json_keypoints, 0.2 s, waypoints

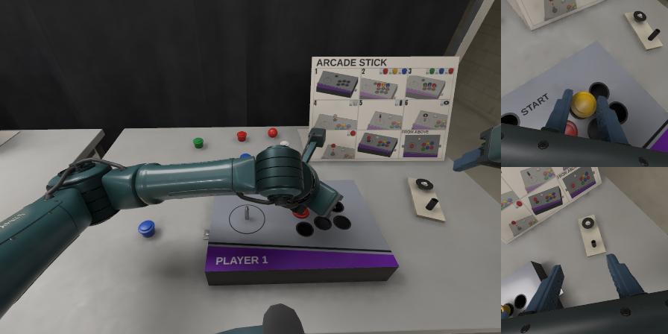R 436 -337 209, 60 -16 -78, -26 -96 -1, 60. L 458 -98 93, 52 -46 -72, -67 -74 0, 33. Base. Camera 113 10 454, 76 9 -65, 11 -99 0
{"right": {"points": [364.5, -317.9, 302.7, 447.0, -298.2, 208.9, 426.0, -375.3, 208.3]}, "left": {"points": [395.8, -43.0, 179.5, 440.1, -118.0, 92.7, 475.4, -78.6, 92.8]}, "base": [0.0, 0.0, 0.000]}

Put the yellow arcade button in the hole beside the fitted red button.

{"left": {"points": [396.0, -43.1, 170.7, 451.3, -105.9, 84.1, 464.8, -90.9, 84.1]}, "base": [-0.4, -0.3, 0.000]}
